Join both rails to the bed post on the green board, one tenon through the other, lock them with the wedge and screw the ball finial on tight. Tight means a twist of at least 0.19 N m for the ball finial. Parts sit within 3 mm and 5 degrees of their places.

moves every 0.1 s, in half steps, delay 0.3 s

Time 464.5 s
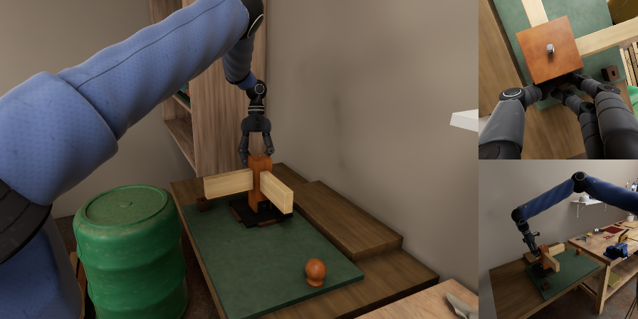C522 R511609509497596472400498503002t500484676i515521678m485496673e495488428

hold
Rt500509497i500487496m500497499
Rt500501500i500499500m500499500
Rt500499500i500501500m500501500
Rt500497500i500502500m500503500
Rt500496500i500503500m500504500
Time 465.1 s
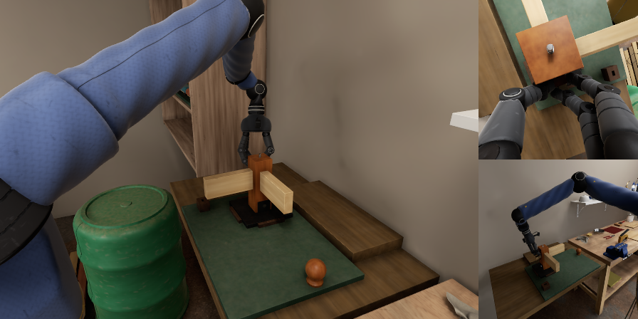C522 R511609509497596472400498503003t500484676i515522678m485496673e495488428

R496498499t500494500i500504500m500512502
Rt500493500m500519503
Rt500493501i500501500m500519504
Rt500494501i500498500m500515503
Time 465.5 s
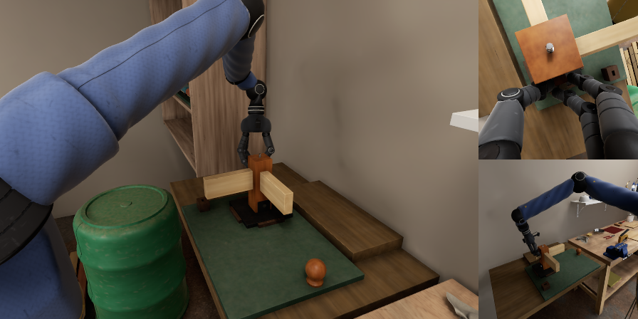C522 R511610509497596472400498503009t500481676i515525678m485499673e495488428

Rt500494502i500495500m500512503
Ri500494500m500509503
Ri500496500m500508502
R498498499t500495502
